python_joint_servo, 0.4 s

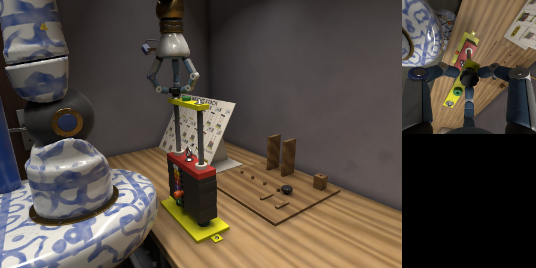R joints -5 -9 13 119 3 69 20, 343 105 346, 1 1 -100, 100 -5 0, 36, tips 0 -27 131, 22 13 131, -22 13 132. Torso joints 578. Base. Camera 31 -518 431, 51 81 -28, 84 -54 -3
arm.servo_j([-0.088, -0.159, 0.234, 2.082, 0.045, 1.207, 0.355])
arm.gripper.move(0.036)
arm.move_thumb(0.000, -0.027, 0.131)
arm.move_index(0.022, 0.013, 0.131)
arm.move_middle(-0.022, 0.013, 0.132)
torso.move(0.578)
base.move(0.000, 0.000, 0.000)

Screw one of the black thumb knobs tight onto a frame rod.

arm.servo_j([-0.181, -0.154, 0.152, 2.082, 0.030, 1.207, -0.567])
arm.gripper.move(0.038)
arm.move_thumb(0.000, -0.027, 0.132)
arm.move_index(0.024, 0.014, 0.132)
arm.move_middle(-0.023, 0.013, 0.133)
